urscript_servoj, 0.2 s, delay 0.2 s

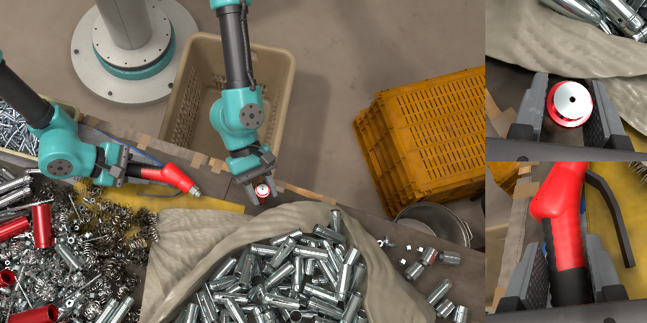R joints 11 64 90 -100 -36 -138, 779 -148 751, 38 74 -55, 81 -55 -19, 37. L joints -7 80 41 85 -15 81, 952 74 785, 87 -1 -49, -1 -100 0, 34. Camera 1160 -100 1828, -27 15 -95, 43 90 2
servoj([0.1977, 1.1186, 1.5718, -1.7375, -0.6199, -2.4139]) # right
rq_move(156) # right
servoj([-0.1144, 1.3913, 0.7088, 1.4762, -0.2663, 1.4118]) # left
rq_move(163) # left

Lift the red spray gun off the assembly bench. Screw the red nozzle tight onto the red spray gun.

servoj([0.1904, 1.0953, 1.5778, -1.7608, -0.6215, -2.3820]) # right
rq_move(183) # right
servoj([-0.1173, 1.3506, 0.7398, 1.5238, -0.2658, 1.3699]) # left
rq_move(255) # left
